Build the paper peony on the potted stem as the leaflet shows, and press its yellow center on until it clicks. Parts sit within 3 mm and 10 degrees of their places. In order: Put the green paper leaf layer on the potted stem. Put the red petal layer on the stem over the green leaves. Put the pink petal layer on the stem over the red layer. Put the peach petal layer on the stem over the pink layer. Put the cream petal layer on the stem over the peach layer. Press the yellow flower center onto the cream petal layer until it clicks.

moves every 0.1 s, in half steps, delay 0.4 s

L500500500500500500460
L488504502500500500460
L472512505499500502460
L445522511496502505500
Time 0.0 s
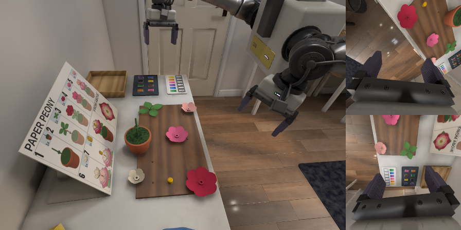C543 R491575431498598480405492469094e517541517 L561588343475597499429482569094e648529315

L423532517491504507460
L424534519492504508460
L443526517495502507460
L460518511496500505460
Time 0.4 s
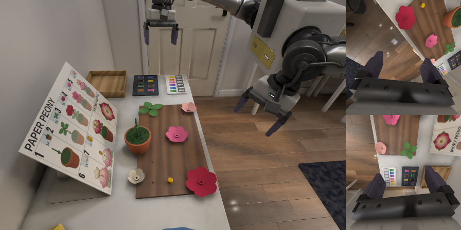C543 R491575431498598480405492469094e517541517 L557590343474597498430482569084e644531313

L465516511494502504500e437646484
L465516511494502504500e436662496
L455522518495502507500e426648516
L435534529489504510500
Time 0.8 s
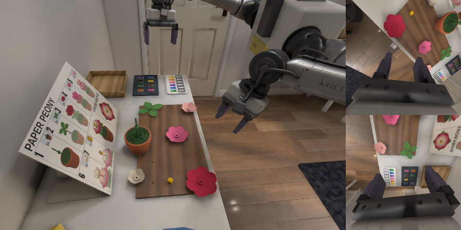C543 R491575431498598480405492469094e517541517 L542596347470595494432483571048e626549304

L417540540486504513500
L410544552483506514500
L413544556482506516500
L420546559481508518500
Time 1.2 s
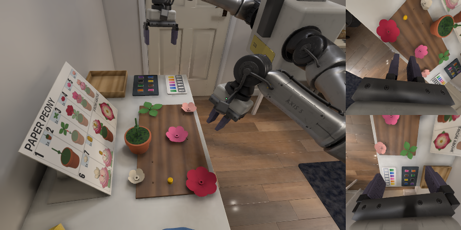C543 R491575431498598480405492469094e517541517 L533601350466594490434483573022e612580304

L425546563481508518500
L427546569481508518500
L431548575481508518500
L436548577482506516500
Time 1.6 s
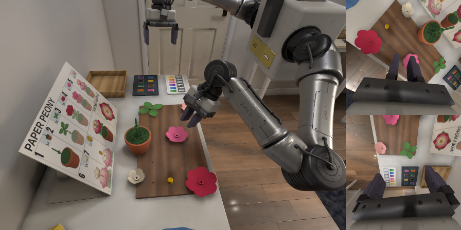C543 R491575431498598480405492469094e517541517 L514610360455587481438486578022e589601314

L443546582482506516500
L446546585482508516500
L450548590483508514500
L457546590486506513500e460534578
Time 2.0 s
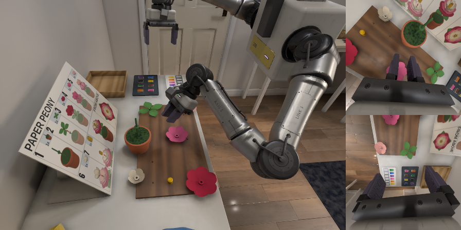C543 R491575431498598480405492469094e517541517 L498620375444578471444490582022e574611327

L460546592487506514500e469542587
L465546596488506512500e471536588
L470544594490504509500e472524584
L475536583492504508500
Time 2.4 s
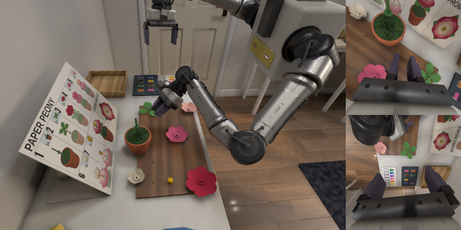C543 R491575431498598480405492469094e517541517 L487630394435567465449495586022e562619343

L482530566493504506500
L489522545
L494512528
L497506512
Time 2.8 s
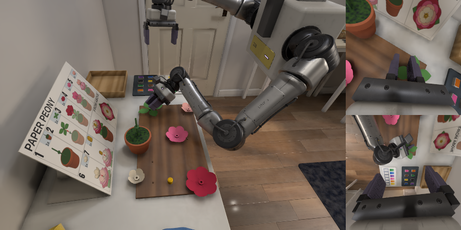C543 R491575431498598480405492469094e517541517 L479639414429558461452499587022e555626362

L498502504499500502500
hold
hold
L500506500497500497500
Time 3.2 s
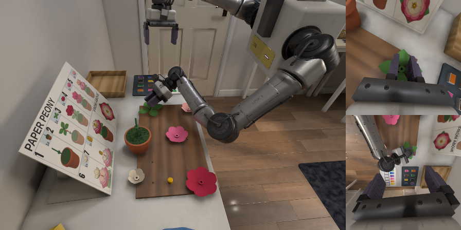C543 R491575431498598480405492469094e517541517 L477643423427556461453500588022e552627371

L500514500496500494500
L499516502494500493500
L501516503492500494500
L499516502493498495500
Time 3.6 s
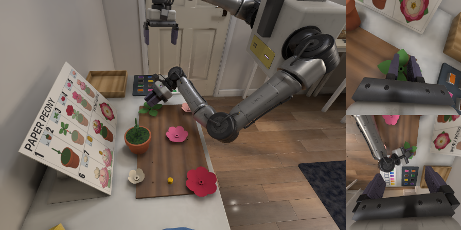C543 R491575431498598480405492469094e517541517 L476643423427555460453500588022e552627372

L500516500
L502512501498500499500
L503510499
hold
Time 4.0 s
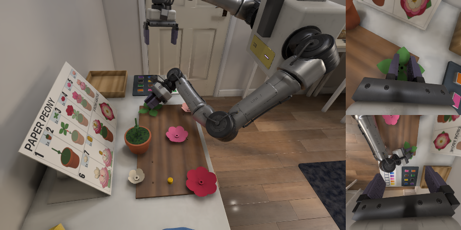C543 R491575431498598480405492469094e517541517 L476647424430557457453507588022e551627374

hold
L500502500500500500491
hold
hold
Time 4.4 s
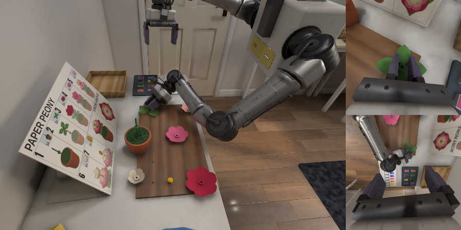C543 R491575431498598480405492469094e517541517 L476649424430557456452508587022e552628375

hold
hold
hold
L500502500501500498494
hold
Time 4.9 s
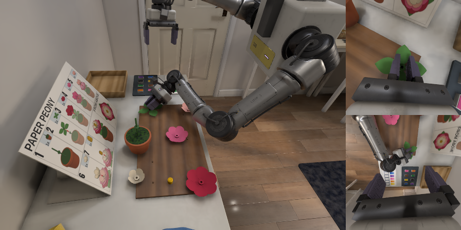C543 R491575431498598480405492469094e517541517 L476649424430557456452508587017e552628374

hold
L501486498
L502468494
L503450477499504502500
L505440459501508503500
L508436436502510501500
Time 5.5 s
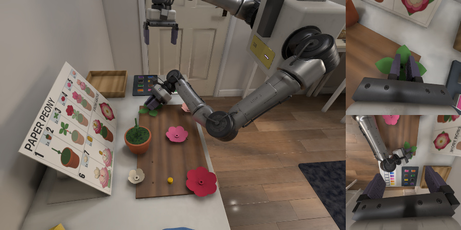C543 R491575431498598480405492469094e517541517 L476649424430557457452508587017e552628374

L508434425502512501500
L507432424504516502500
L503430427504518502500
L498426429503518503500
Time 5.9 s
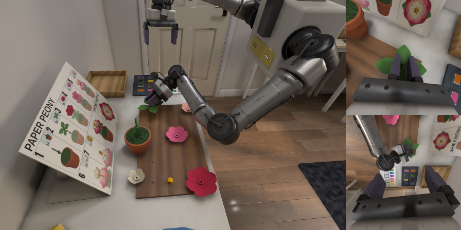C543 R491575431498598480405492469094e517541517 L478638418428557460456507589017e551625368

L491422435503518503500
L482424436503518503500
L476432431504518502500
L473450421504516502500
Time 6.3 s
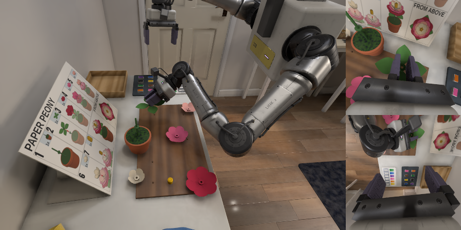C543 R491575431498598480405492469094e517541517 L479623401423557470467505594017e556618350

L472470414501514503500
L475492417501512503500
L480508430502508501500
L488516453502504501500
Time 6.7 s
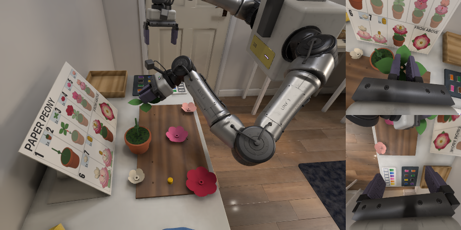C543 R491575431498598480405492469094e517541517 L475607386419556482480502598017e560607335

L494516478
L497512492500502500500
L499504497
hold
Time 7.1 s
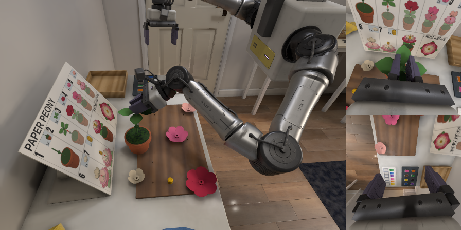C543 R491575431498598480405492469094e517541517 L471606371417555489487501599017e569601324

hold
L500504500500498500500
L500510500501498498500
L500514500
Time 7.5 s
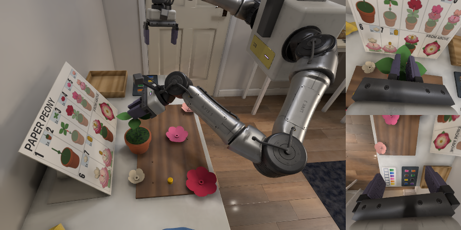C543 R491575431498598480405492469094e517541517 L470608368417555490489500599017e571601323

L500516500
L500520500
L500526500e504518506
L500530500
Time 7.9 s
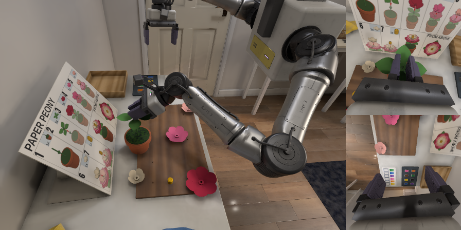C543 R491575431498598480405492469094e517541517 L470609368418556490488500599017e571601323

L500530500
L500526500
L500524500
L500518500
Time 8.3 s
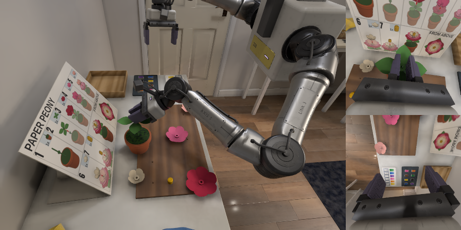C543 R491575431498598480405492469094e517541517 L470614368418556490488500599017e572603324

L500510500
hold
L500502500
hold
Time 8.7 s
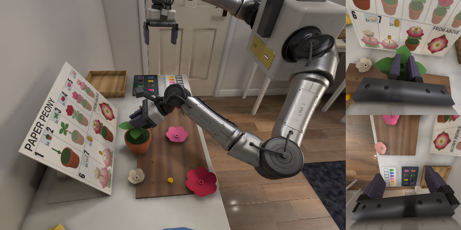C543 R491575431498598480405492469094e517541517 L470620368418556490488500599017e573606324

hold
L500502500500500500510
L500502500500500500505
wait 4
L506494501
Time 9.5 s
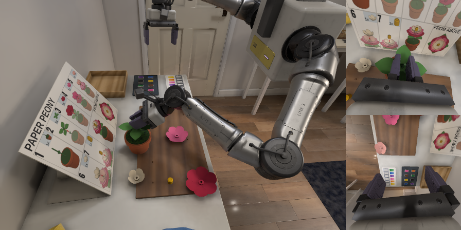C543 R491575431498598480405492469094e517541517 L470621368417555490488500599017e573606325

L519484502
L539474500500498500500
L566474498500494500500
L588486488500490500500
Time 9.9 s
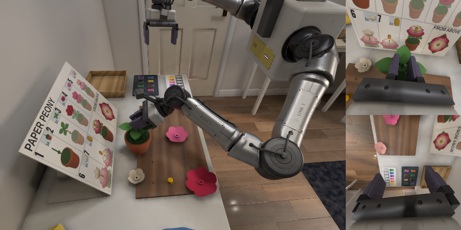C543 R491575431498598480405492469094e517541517 L470621368417555490488500599022e573606325

L595500476500488500500
L590516458501486498500
L580526441501484498500
L573536431500482500500
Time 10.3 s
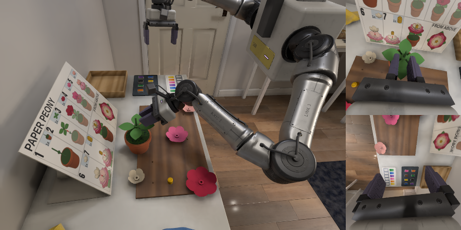C543 R491575431498598480405492469094e517541517 L481616368418555487485500599022e578604321

L570542430498482499500
L568544429499482497500
L567544431501482498500
L568548434501482498500
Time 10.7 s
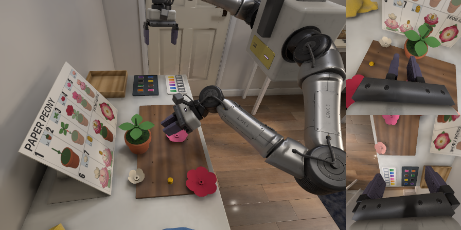C543 R491575431498598480405492469094e517541517 L500620358420556478474500596022e594599312

L568550438501484498500
L561548444500486500500
L547546451500490500500
L531540463501494498500
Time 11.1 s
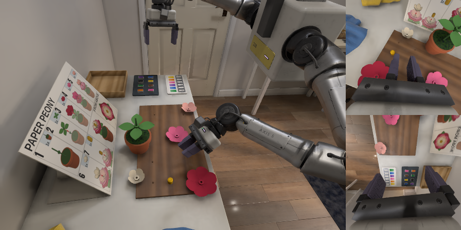C543 R491575431498598480405492469094e517541517 L515629343424556468461500592022e609589306

L513530480
L501520492498498499500
L499510497
hold
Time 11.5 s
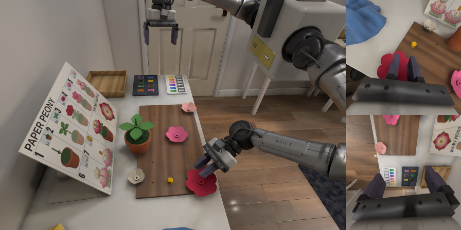C543 R491575431498598480405492469094e517541517 L527638333427557462453500588022e618578303

hold
hold
L499510502502500501500
L499520502
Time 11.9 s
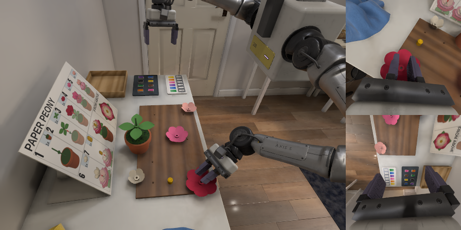C543 R491575431498598480405492469094e517541517 L528643330428557460452501588022e618579303

L499524502500498500500
L499522502
L500518500
L501512498
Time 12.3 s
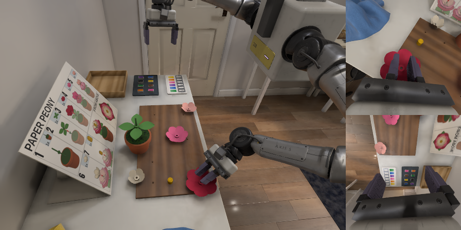C543 R491575431498598480405492469094e517541517 L528644330428557460452500588022e618579304

hold
L500500500
L500500500500500500491
hold
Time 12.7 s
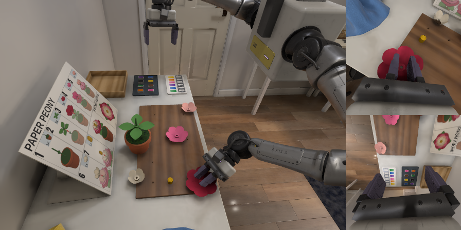C543 R491575431498598480405492469094e517541517 L528649330428557460451500587022e618583304

hold
hold
hold
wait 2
L500500500500500500496
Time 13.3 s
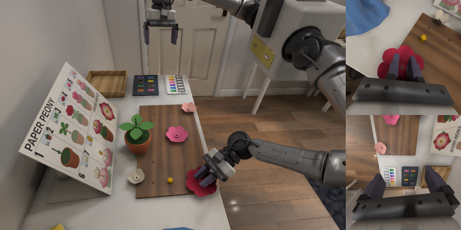C543 R491575431498598480405492469094e517541517 L528649330428557460451500587018e618583304

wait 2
L499482502
L494462504
L477442514500502500500
L456432527500506500500
L440428537500508500500
L433428543502510501500
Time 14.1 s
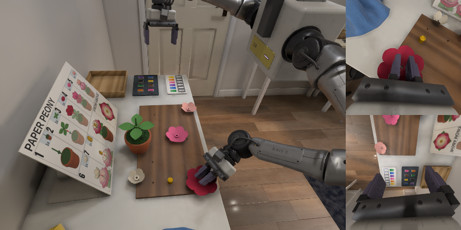C543 R491575431498598480405492469094e517541517 L528646330428557460451500587016e618583304

L430424546500512500500
L429424548500512500500
L428428550499512502500
L428432551499512502500
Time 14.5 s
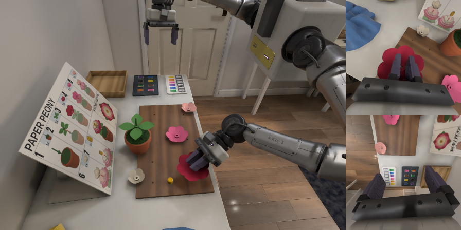C543 R491575431498598480405492469094e517541517 L518632336427557463455500589016e615583304

L422440554500512500500
L417450556500512500500
L414466558500512500500
L413478560500510500500
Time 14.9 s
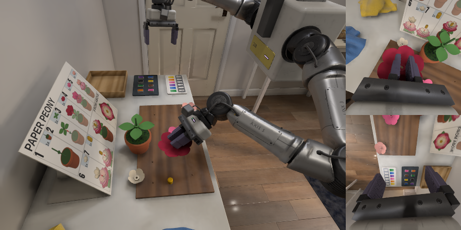C543 R491575431498598480405492469094e517541517 L502616346424557470463500593016e603591307

L421490557501508503500
L431500549501506503500
L453510532
L475514517500502500500
